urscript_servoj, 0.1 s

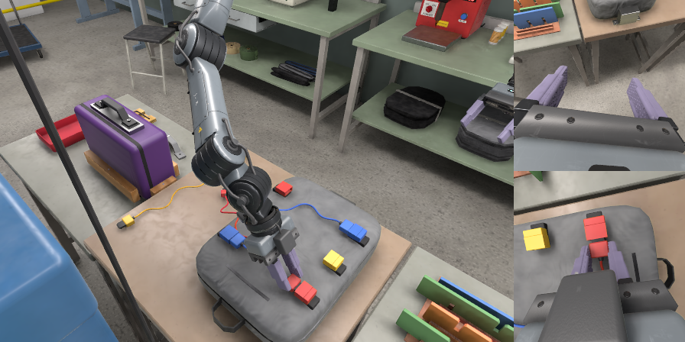R joints 35 20 -42 56 -47 -25 27, 598 -125 120, 31 40 -86, 79 -62 0, 29. L joints -46 100 -49 115 38 19 -147, 185 381 219, 46 -60 -66, -85 -50 -13, 94. Torso joints 644. Base. Camera 982 -166 747, -74 -5 -67, -7 100 0
servoj([0.6152, 0.3409, -0.7262, 0.9742, -0.8241, -0.4397, 0.4799]) # right
rq_move(177) # right
servoj([-0.7951, 1.7501, -0.8530, 2.0062, 0.6590, 0.3375, -2.5691]) # left
rq_move(0) # left
set_torso([0.644])
set_base([0.000, 0.000, 0.0000])

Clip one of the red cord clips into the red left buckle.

servoj([0.6316, 0.3159, -0.7325, 0.9433, -0.8000, -0.4281, 0.4627]) # right
rq_move(254) # right
servoj([-0.7932, 1.7565, -0.8544, 2.0046, 0.6633, 0.3393, -2.5630]) # left
set_base([0.000, 0.000, 0.0001])
